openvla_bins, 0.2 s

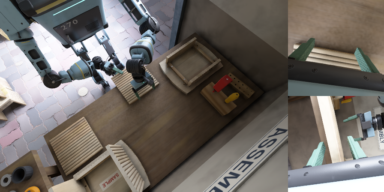R -147 -144 985, 87 44 -22, -7 -33 -94, 56. L 13 -22 871, 28 60 75, -81 57 -16, 100. Base. Camera 880, -6 -33 -94

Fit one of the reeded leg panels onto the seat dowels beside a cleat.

136 132 126 128 128 128 129 128 128 128 128 128 128 231 128 128 128
